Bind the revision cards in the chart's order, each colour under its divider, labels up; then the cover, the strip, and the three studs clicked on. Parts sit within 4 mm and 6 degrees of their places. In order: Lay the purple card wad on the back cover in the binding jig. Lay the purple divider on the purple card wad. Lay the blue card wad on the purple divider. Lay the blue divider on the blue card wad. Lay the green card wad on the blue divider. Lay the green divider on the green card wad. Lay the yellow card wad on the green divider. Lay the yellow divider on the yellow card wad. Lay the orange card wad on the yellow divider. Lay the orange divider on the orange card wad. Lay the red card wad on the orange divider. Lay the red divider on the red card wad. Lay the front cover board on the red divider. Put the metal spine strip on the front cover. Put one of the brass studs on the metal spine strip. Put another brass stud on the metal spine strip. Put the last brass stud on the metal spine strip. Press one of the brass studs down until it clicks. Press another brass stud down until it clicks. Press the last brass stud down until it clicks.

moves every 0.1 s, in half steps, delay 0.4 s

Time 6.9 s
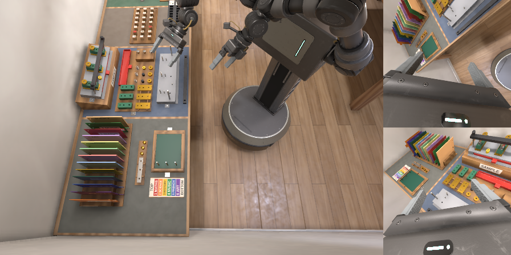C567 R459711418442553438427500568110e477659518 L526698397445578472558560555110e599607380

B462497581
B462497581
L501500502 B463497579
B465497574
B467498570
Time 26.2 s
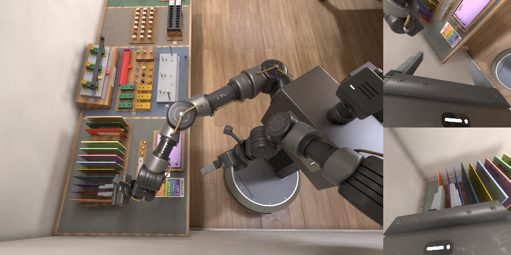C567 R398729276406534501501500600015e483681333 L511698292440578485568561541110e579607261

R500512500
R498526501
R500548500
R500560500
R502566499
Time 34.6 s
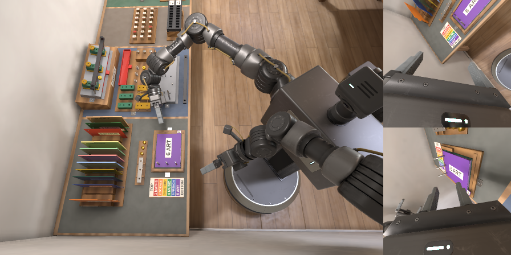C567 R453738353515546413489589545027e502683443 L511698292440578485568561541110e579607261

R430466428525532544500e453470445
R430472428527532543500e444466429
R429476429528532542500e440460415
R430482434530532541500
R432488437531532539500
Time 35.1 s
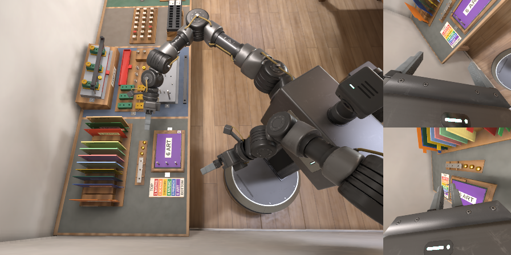C567 R438726338474560424473571565017e496678437 L511698292440578485568561541110e579607261

R432492440533534538500
R432500442534534537500
R433504444534534539500
R436514450534534539500
R438520456533534538500e476504334
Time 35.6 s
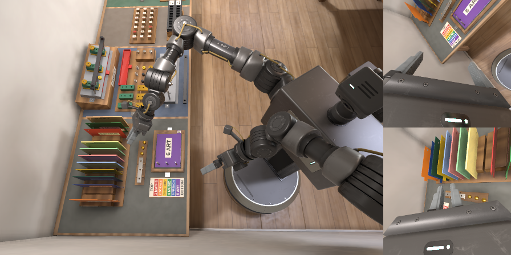C567 R421721323437560451473543586017e482669413 L511698292440578485568561541110e579607261

R442530463530532535500
R447534469528526529500
R462538480520518520500
R474534491512512511500
R489524499
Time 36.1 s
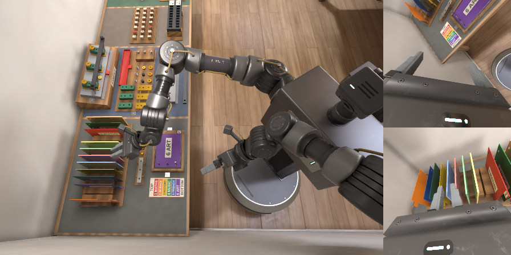C567 R406723311412545486490512599017e474668377 L511698292440578485568561541110e579607261

hold
R500502500
hold
hold
R500512500
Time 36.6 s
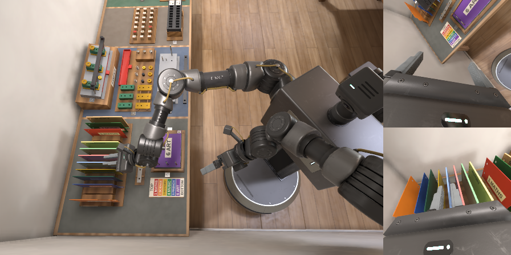C567 R399729307406534501501500600017e474674363 L511698292440578485568561541110e579607261

R500526500
R500548500
R500560500
R500566500
R502560499
R503546500
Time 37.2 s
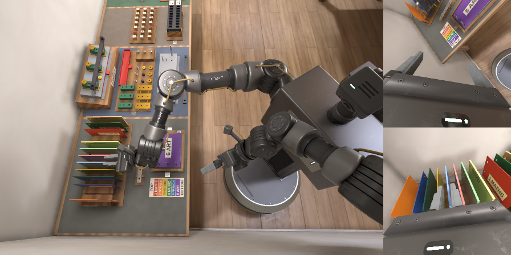C567 R399732307406534501501500600017e474675363 L511698292440578485568561541110e579607261

R502528499500500500483
R501514502
R500504500
hold
R500500500
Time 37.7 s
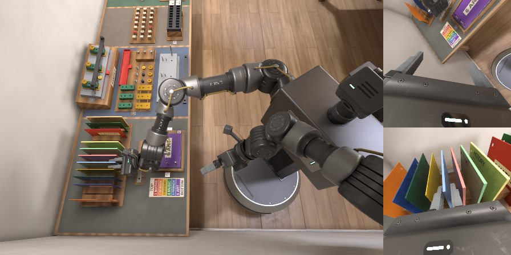C567 R399746307406534501501500600017e474684360 L511698292440578485568561541110e579607261

hold
R500498500
R503484500
R504462499
R510422499e498456513
R516392500498500501500
R526368499
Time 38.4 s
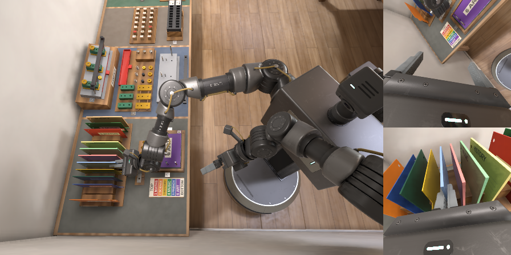C567 R399747307406535501501499600004e474684360 L511698292440578485568561541110e579607261

R535364501497498500500
R546376505485488497500
R552400511472476495500e505444610
R554434517462468493500e509468645
R553460518457464490500e518492662
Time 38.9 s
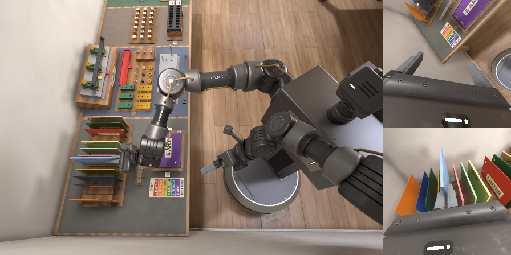C567 R404722307406535500500501600004e474671365 L511698292440578485568561541110e579607261

R550482518454462487500e526518665
R548492516454460484500
R550496518456460480500
R552498521459460477500
R552502524461460473500
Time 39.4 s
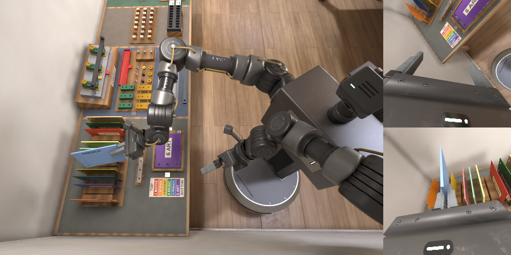C567 R416707310413536468478530593004e477665396 L511698292440578485568561541110e579607261

R552506524462460472500
R552510527465460469500
R553514528470460465500
R553518531475460461500
R554520532478460459500
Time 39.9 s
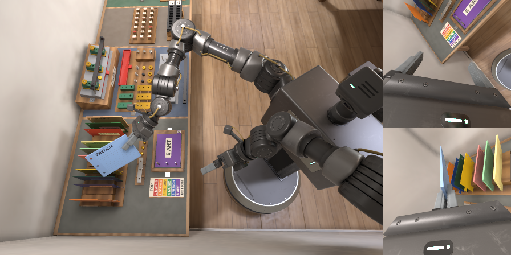C567 R427707315436535431462563568004e487675424 L511698292440578485568561541110e579607260

R554526535482460458500
R555530540486460456500
R555534542489462454500
R556538544494462453500
R555550545499462453500
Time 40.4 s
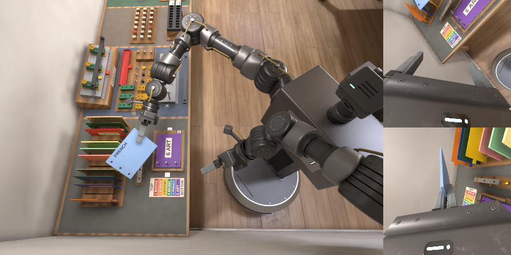C567 R440712322473533409468586541004e495680437 L511698292440578485568561541110e579607261

R555560545503460455500
R545574540507464462500e481506474
R536582535509470471500
R522570523507480484500
R513550512503490492500
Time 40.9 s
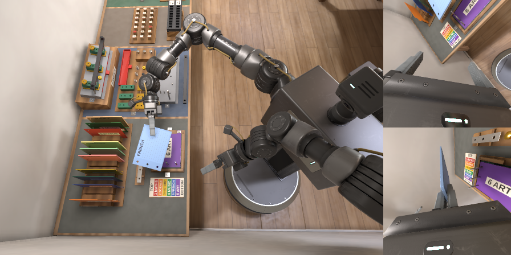C567 R453722333515532406492595531004e496683438 L511698292440578485568561541110e579607261

R507526505
hold
R502500499500500500500
hold
hold
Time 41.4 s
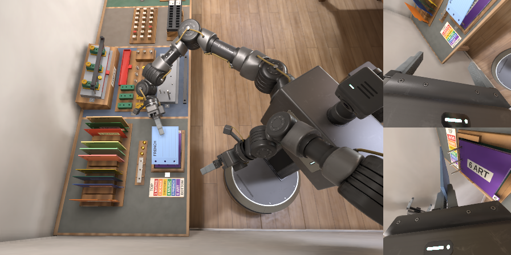C567 R458736338533532411501594534004e493685433 L511698292440578485568561541110e579607261

hold
R500506500
R500512500
R500524500
R500532500
R500546500
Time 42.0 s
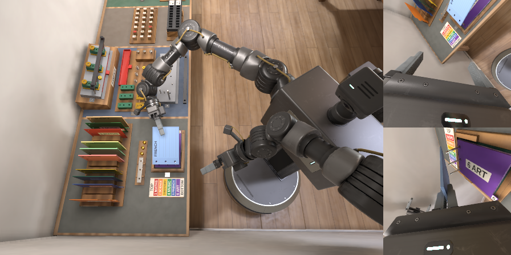C567 R458736338533532411501594534004e492685433 L511698292440578485568561541110e579607261

R500554500
R502548499
R502536499500500500540
R500516500500500500540
R500506500500500500540
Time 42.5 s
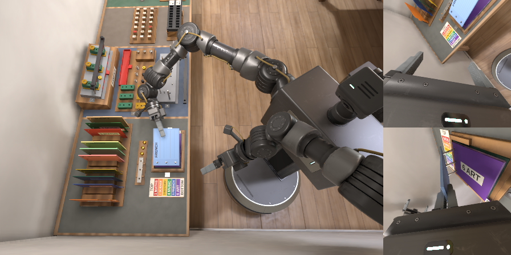C567 R458744338533532411501594534004e491689430 L511698292440578485568561541110e579607261

R502500499500500500540
R502500499500500500539
hold
R500498500
hold
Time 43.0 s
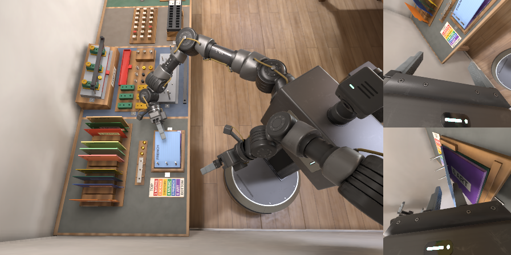C567 R458750338533532411501594534043e490691429 L511698292440578485568561541110e579607261

hold
R501500510
R501500523
R501500544
R500494558501500502500
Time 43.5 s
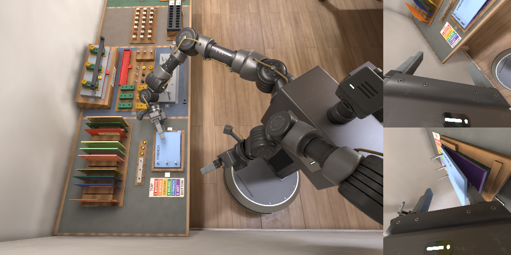C567 R458750338533532411501594534075e490691429 L511698292440578485568561541110e579607261

R494476561502506509500
R488454547503512516460
R475434511505520530460
R462424474505526540460
R452424447508530546460
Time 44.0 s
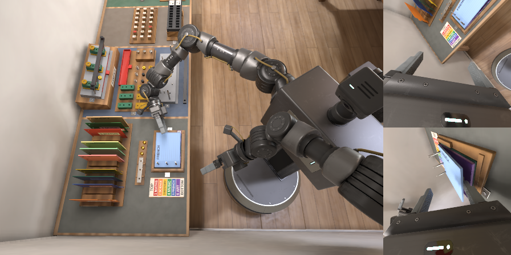C567 R458749348532533411499594535075e494689434 L511698292440578485568561541110e579607261

R447434435509532545472
R442444426512534545500e494480490
R441454422514534546500e478476477
R440462417518534545500e462478459
R438468416519534544500e453482445
